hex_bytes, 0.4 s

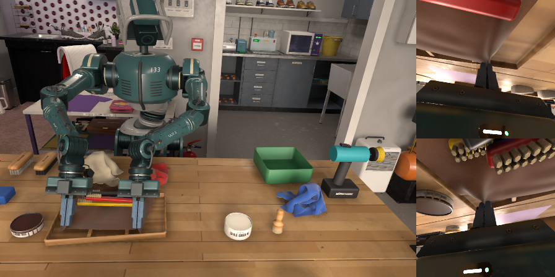R -362 565 618, 0 84 -54, 100 1 2, 2. L -166 564 619, 3 82 -57, 100 -1 4, 2. Base. Camera 604, 2 43 90, 100 -6 0

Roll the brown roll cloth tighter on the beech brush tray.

7968048378117A0808FFF7998008427FB755804FFF800800800
